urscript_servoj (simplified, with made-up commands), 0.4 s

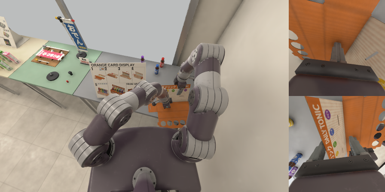R joints 12 46 19 87 -1 30 -102, 479 -276 134, -2 0 -100, -100 -3 2, 75. L joints -45 62 39 48 41 21 -81, 388 -212 18, 1 -35 -94, 100 2 0, 0. Torso joints 827. Base. Camera 7 -3 866, 50 -2 -87, -4 -100 0
right: servoj([0.2017, 0.7966, 0.3285, 1.5169, -0.0118, 0.5191, -1.7886])
right: rq_move(52)
left: servoj([-0.7825, 1.0772, 0.6881, 0.8309, 0.7188, 0.3701, -1.4178])
left: rq_move(255)
set_torso([0.827])
set_base([0.000, 0.000, 0.0000])

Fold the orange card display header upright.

right: servoj([0.1875, 0.8426, 0.2700, 1.4461, -0.0617, 0.7516, -1.7356])
right: rq_move(236)
left: servoj([-0.7825, 1.0997, 0.6815, 0.8179, 0.7183, 0.3692, -1.4163])
left: rq_move(254)
set_base([0.000, 0.000, 0.0004])
